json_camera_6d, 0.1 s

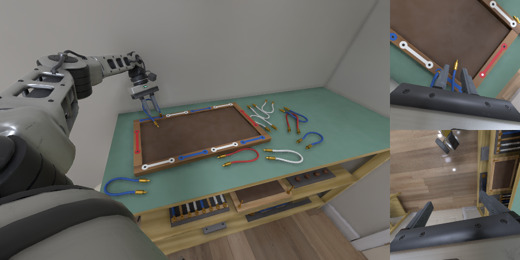R 387 211 132, 0 75 66, -34 -62 70, 110. L -189 -88 657, 28 88 39, -71 47 -52, 29. Base. Head 35 41. Camera 1299, 0 -75 -66
{"right": {"position": [0.387, 0.211, 0.132], "rotation": [-0.939, 0.227, -0.258, -0.344, -0.620, 0.705], "gripper": 0.110}, "left": {"position": [-0.189, -0.088, 0.657], "rotation": [0.639, 0.131, -0.758, -0.715, 0.465, -0.522], "gripper": 0.029}, "base": [0.000, 0.000, 0.000], "head": [0.619, 0.722]}

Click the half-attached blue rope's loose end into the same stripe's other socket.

{"right": {"position": [0.387, 0.211, 0.132], "rotation": [-0.939, 0.227, -0.258, -0.344, -0.620, 0.705], "gripper": 0.110}, "left": {"position": [-0.189, -0.083, 0.660], "rotation": [0.636, 0.139, -0.759, -0.721, 0.457, -0.521], "gripper": 0.029}, "base": [0.000, 0.000, -0.001], "head": [0.619, 0.722]}
